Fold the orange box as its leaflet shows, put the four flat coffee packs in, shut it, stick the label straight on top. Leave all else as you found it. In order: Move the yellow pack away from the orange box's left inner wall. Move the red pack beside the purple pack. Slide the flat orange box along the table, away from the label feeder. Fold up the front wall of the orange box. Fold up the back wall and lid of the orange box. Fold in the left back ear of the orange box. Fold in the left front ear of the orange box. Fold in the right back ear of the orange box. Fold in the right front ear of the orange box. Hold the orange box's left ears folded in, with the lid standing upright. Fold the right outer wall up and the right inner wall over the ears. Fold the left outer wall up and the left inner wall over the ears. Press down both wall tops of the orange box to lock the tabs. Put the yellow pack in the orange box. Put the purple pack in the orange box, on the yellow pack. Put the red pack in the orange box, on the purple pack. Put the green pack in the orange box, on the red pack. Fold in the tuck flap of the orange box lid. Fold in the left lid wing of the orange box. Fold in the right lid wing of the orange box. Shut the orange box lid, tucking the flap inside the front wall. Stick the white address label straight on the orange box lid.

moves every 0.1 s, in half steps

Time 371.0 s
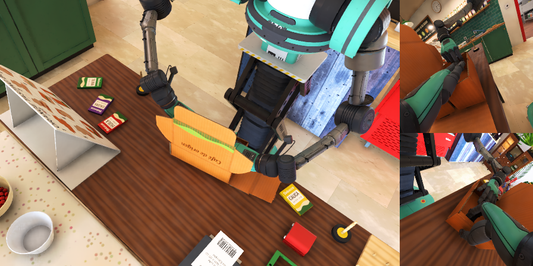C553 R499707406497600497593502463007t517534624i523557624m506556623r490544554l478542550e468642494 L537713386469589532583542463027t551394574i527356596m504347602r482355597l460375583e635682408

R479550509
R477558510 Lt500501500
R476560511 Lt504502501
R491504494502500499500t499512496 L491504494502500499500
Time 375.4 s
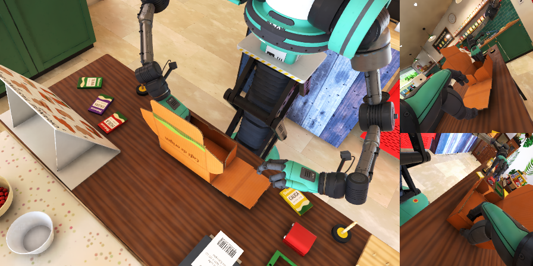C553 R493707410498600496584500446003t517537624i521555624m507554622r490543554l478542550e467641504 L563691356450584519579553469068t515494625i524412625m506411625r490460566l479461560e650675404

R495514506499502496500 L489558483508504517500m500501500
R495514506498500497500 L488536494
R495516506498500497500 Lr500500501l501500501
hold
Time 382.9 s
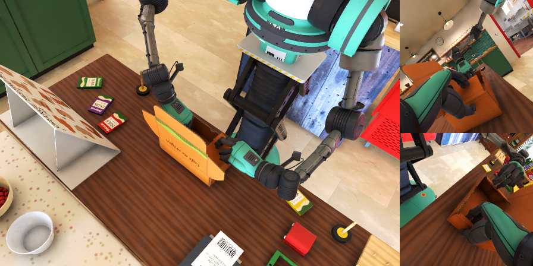C553 R494707410487599506583514446002t517536624i521554624m502552621r490543555l478542550e466638498 L531693377454579540559561448048t515485624i523422625m506421624r490460566l479461559e624679399

L489510506471500469500t501486498i500507499m500505499r500500497l501500497
L491512504470500465500t500493499i500503500m500502500r500500497
L491514504470500465500i500501500l500499498
L492514506472502466500
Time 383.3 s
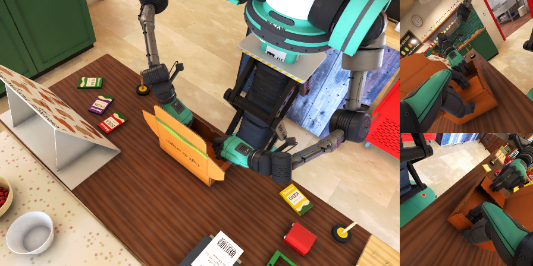C553 R494707410486599506583515446002t517536624i521554624m502552621r490543555l478542550e466638498 L531695377472593525570538439041t515481624i524425625m506424624r490460563l479461557e625676395

L494516505473506471500t500494500i500503500m500502501
L497518502477506473500m500502500l500500501
L498514501484504482500t500493500m500503500
L499508498i500503500m500503500
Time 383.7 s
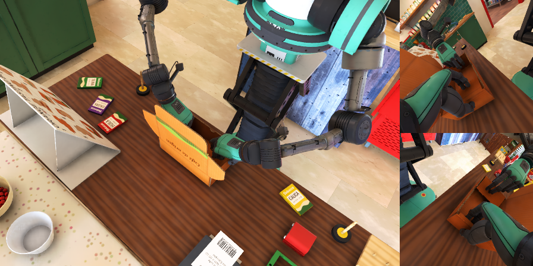C553 R494707410487599506583515446002t517536624i521554624m502552621r490543555l478542550e466638498 L531698378489599510572514433038t515479624i524427625m506425625r490460563l478460557e623673391

hold
hold
hold
L498508501490502487500
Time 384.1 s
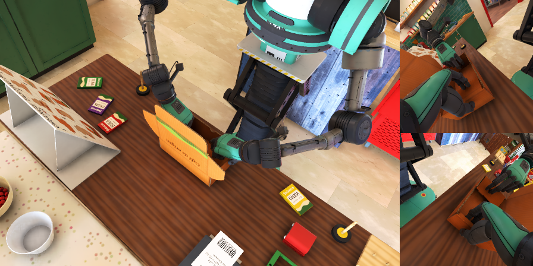C553 R494707410486599506583515446002t517536624i521554624m502552621r490543555l478542550e466638498 L531698377490599509572514432037t515479624i524427626m506426625r490460563l478460557e623673390

L495512504479504476500i500503499
L494514505471506469500t500493499i500504499m500503499
L495514506471506469500m500502500
L495514506473506471500t501491499m500502500l501500499
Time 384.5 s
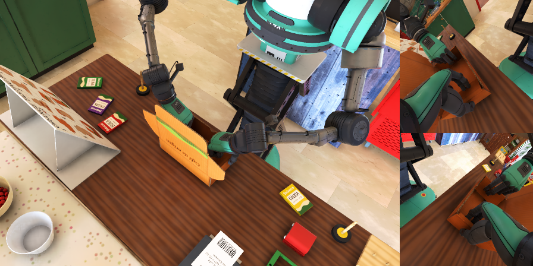C553 R494707410486599506583515446002t517536624i521554624m502552621r490543555l478542550e466638498 L531700378507599493571490430034t515478624i523430625m506429624r490460563l478460557e618670387

L495516504471506472500t501493499
L496518501473506475500t500497500i500499500m500500499l500500499
L494522499479506479500t500499500m500499500l500500501
L495524496484504482500t500501500m500498500
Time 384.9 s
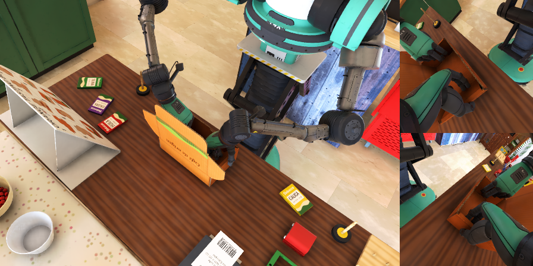C553 R494707410486599506583515446002t517536624i521554624m502552621r490543555l478542550e466638498 L531703378524593474564464431036t515480625i524429625m506429624r490460563l478460557e612667385

L496522495483504485500t500498500i500498501m500498501r500500504l501501503
L499516496489504489500t500491499i500500501m500501501r500500503
L501510494t500481497i499505500m500506499r500499500l500500499
Lt502467491i499513497m500513496r500500497l500500497
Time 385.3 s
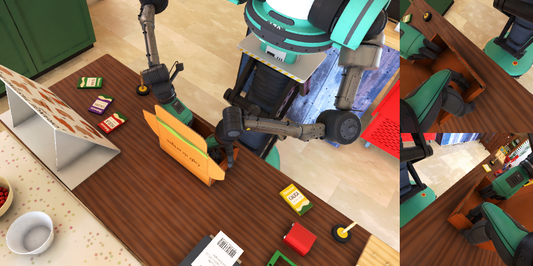C553 R494707410486599506583515446002t517536624i521554624m502552621r490543555l478542550e466638498 L531704377529590468560456433033t516478624i523430625m506431624r490459564l479461558e609666385

L500508497t503457483i498520494m499518493r500500497
Lt502461483i498518494r500500497l501499498
Rm503489494 L498510501t502463484i498517494m499513495r500500497l501499498
Lt503466485i499511496l501499498
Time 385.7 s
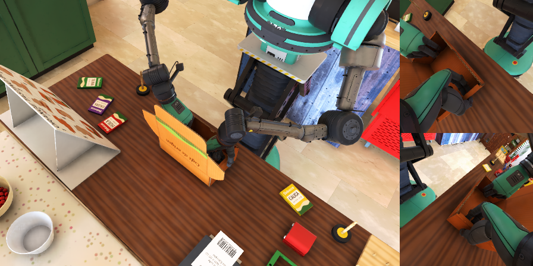C553 R494707410486599506583515446002t517535624i521554624m502552621r490543555l478542550e466638498 L532704375529590468560457433008t516467621i522443622m505444620r490460561l479460555e610666385

L492508506502500499500t504465484i499510497m500507498r500500497l500500498
L494506505506500505500t504466484l500500498
L495504504513500510500r500499497l500500498
L496502501517502512500l500499498
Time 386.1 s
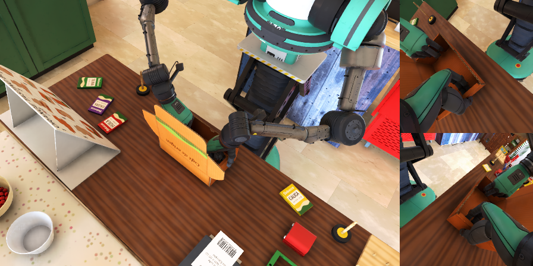C553 R494707410486599506583515446002t517536624i521554624m502552621r490543555l478542550e466638498 L532704375525593472562462431006t516466622i522444622m505445620r490459558l479460553e612667385

L496502501518502514500i499509496
L498500501517500515500r499499499l500499499
L498500501515500513500l500499499
L497502502512500509500t503469484i499510495m500507496r500498499
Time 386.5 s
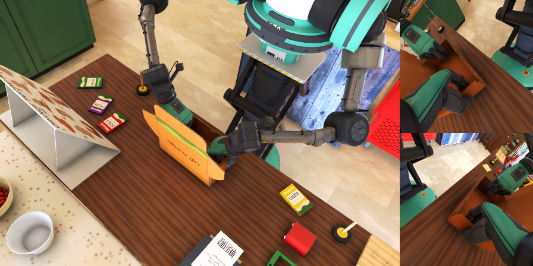C553 R494707410486599506583515446002t517536624i521554624m502552621r490543555l478542550e466638498 L533704375515597482565476428004t517464622i522443623m505445621r490458556l478459551e616668386

Lt504465483i498516494m500512495
hold
Lm500512494
L495504504t503465481
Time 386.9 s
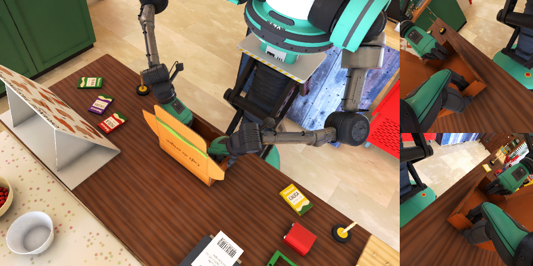C553 R494707410486599506583515446002t517536624i521554624m502552621r490543555l478542550e466638498 L532703375513598484565479427004t517464623i523444624m507446622r490457556l478458551e616668386

L498504501508500504500t502470486i498511495m499509495
L502504499517500512500t501476490i499508496m499505497
L504506495522500519500t500480493i499506497m499504498
L504512495522500519500t500484495i499506498m500503499
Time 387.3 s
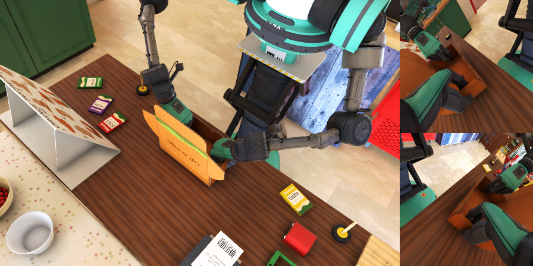C553 R494707410486599506583515446002t517536624i521554624m502552621r490543555l478542550e466638498 L533703375504600494567493426004t517463623i523443624m506445622r490457556l478458551e619669387

L505520496517500512500t500488496i499506498m500503499
L503526498509500506500t500489497i499505498m500503499
L505532496t500490497m500502499
L506538495t500490497i500503499
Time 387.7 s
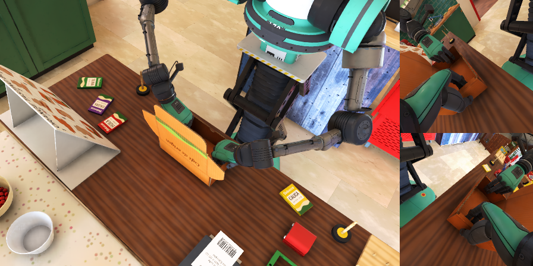C553 R494707410486599506583514446002t517536624i521554624m502552622r490543555l478542550e466638498 L533704375499600499566500425005t517464624i522444623m506445622r490456555l478458550e621670388

L508540494t500489496i500501500m500498501
L508540494
hold
Lt499489497i500501500
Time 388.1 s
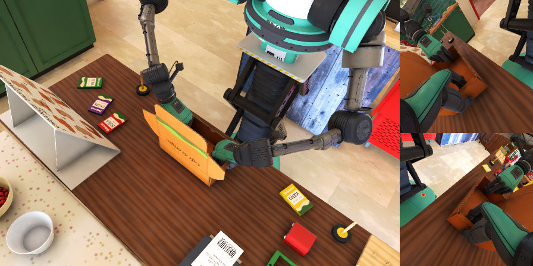C553 R494707410486599505583514446002t517536624i521554624m502552622r490543555l478542550e466638498 L532705375498600497566499425007t517465623i522443624m506443623r490457554l478458550e621670388

hold
Rt504537480i499484493m503490495
R500514503500500493500t502530486i499488495m504494497 L508532494
R498512504496502485500t502526489i498490496m504496498 L505526494
R498510507495504481500t500522491i497492497m502497499 L504522495
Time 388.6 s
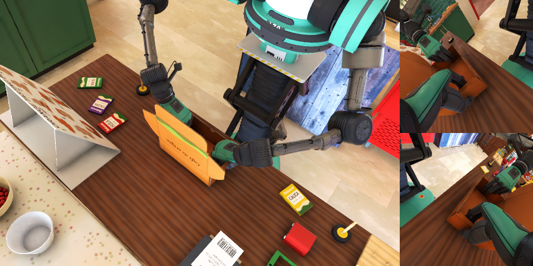C553 R494707410491600504583510446003t517535624i523554624m505552622r490544555l478542550e466639499 L532705375499600497566499425007t517465624i523443624m506443623r490457554l478458550e621670388

R496510505495504481500t500520493i499493498m500498499 L502518496t499490497
R495520506496504485500t501519493i499495498 L502518496
R493530508t501519494i499497499m500499500
R492540509t500518494m500501500 Li500501499
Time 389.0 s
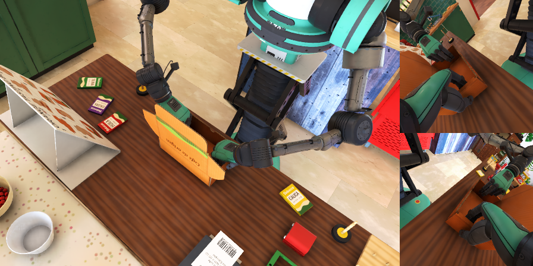C553 R494707410497600500583502445005t517532625i522553624m505552622r490544556l478542550e467640501 L533705375499600498566499425007t517465624i523443624m506443623r490456554l478458550e620670388

R491546512
R491546512t500518495
R491546512t500517495m500501501 Lt500489497i500503500m500501500
Ri500498499
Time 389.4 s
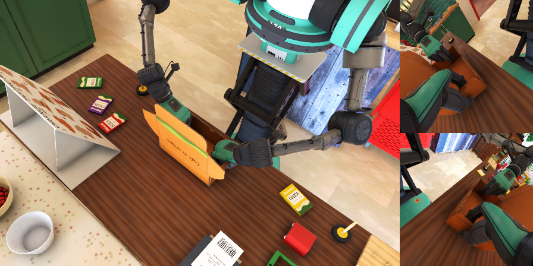C553 R494707410496600500583503445006t517531625i523553624m505553622r490544555l478542550e467641501 L533705375499600498566499425007t517465624i523443624m506443623r490456555l478458550e620670388

hold
hold
R492540509
R495540506
hold
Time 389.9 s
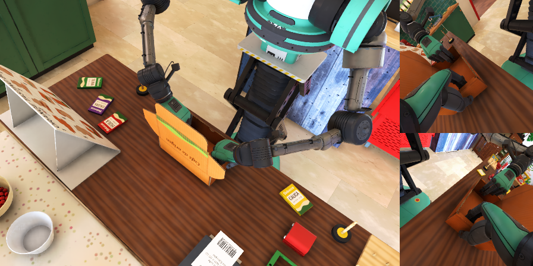C553 R494708409496600500583503445007t517531625i523553624m505554623r490544554l478542550e467641501 L533705375499600498566499425006t517464624i523443625m506444623r490456555l478458550e620670388

R496542505
R496544505t499518495
R495546506
R496546508
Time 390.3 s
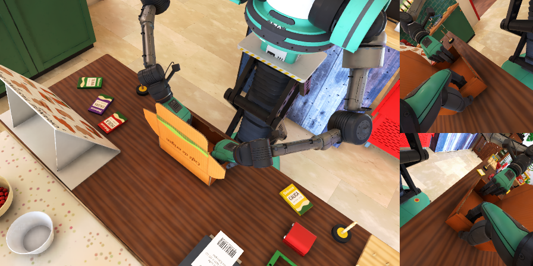C553 R494708409496600499583503445008t517529625i523552623m505554623r490543553l478542550e467641501 L533705375499600498566500425006t517464624i523443625m506444623r490456555l478458550e620670388

hold
hold
hold
Rt499517495i500501500m500501500r500500503l500500501 Lt500494498i500501499
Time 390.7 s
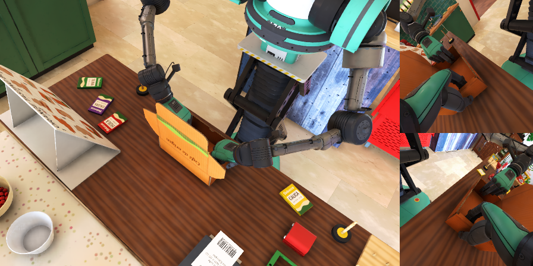C553 R494708409495600499583503445008t517529626i523552623m505554623r490543553l478542550e467641501 L533705375499600498566500425006t517465624i523443625m506444623r490456555l478458550e620670388

Rt498509497i501508501m501507501r500499504l501499503 Lt500501500i500501500r500500501
Rt498499498i501514502m501513502r500498508l501498507 Li500499500m500499500r500500501
Rt498496499i501515502m501513502r500497513l501498505 Lt500501500i500498500m500498500r500500501
Rt498497499r500498515 Lt500502500i500497500m500497500
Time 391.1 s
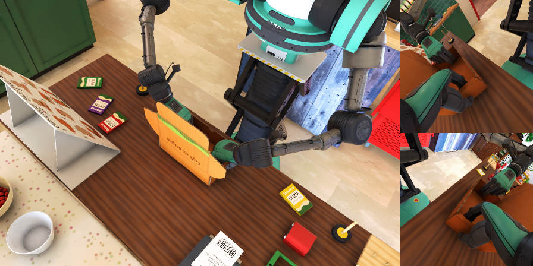C553 R495708409496600499583503445024t517526624i524564625m506565625r490541552l478540556e467641501 L532705375499600499566500425009t517466624i523442625m506443623r490456554l478458550e620670388

Rr500499517l500500502 Lt500503500i500497500m500496500
Rt498499500r500500518 Lt499508500i500492501m500491501r500500504l500501503
Rt499500500r500501519l501500502 Li500492501m500492502r500504506
Rr499501520l501500502 Lt499505500m500493502r499503508l501502506
